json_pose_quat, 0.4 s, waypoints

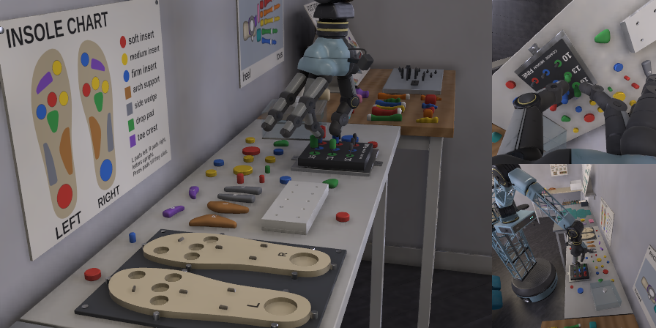R 788 -182 884, 1 6 -100, 29 96 6, 18, tips 0 -21 176, 30 124 157, 0 20 179, -30 124 158. Base. Camera 154 814 1210, 61 -72 -32, -77 -64 -3
{"arm": {"position": [0.788, -0.182, 0.884], "rotation": [0.002, 0.145, 0.989, 0.030], "gripper": 0.018, "thumb": [0.000, -0.021, 0.176], "index": [0.030, 0.124, 0.157], "middle": [0.000, 0.020, 0.179], "ring": [-0.030, 0.124, 0.158]}, "base": [0.000, 0.000, 0.000]}

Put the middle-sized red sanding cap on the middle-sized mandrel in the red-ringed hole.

{"arm": {"position": [0.862, -0.034, 0.866], "rotation": [-0.002, -0.069, 0.997, 0.017], "gripper": 0.022, "thumb": [0.000, -0.023, 0.176], "index": [0.030, 0.125, 0.157], "middle": [0.000, 0.022, 0.179], "ring": [-0.030, 0.125, 0.157]}}
